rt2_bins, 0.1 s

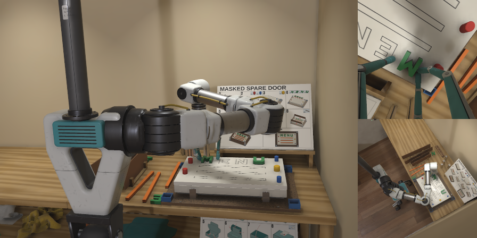R 572 -209 88, -1 0 -100, -1 100 0, 43, tips 0 -69 199, 6 4 200, -6 6 200. Base. Camera -780 -455 609, 94 23 -25, 22 -97 -6

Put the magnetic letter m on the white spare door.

0 127 129 137 128 128 124 193 128 128 128 128 126 127 129 123 127 128 128 128
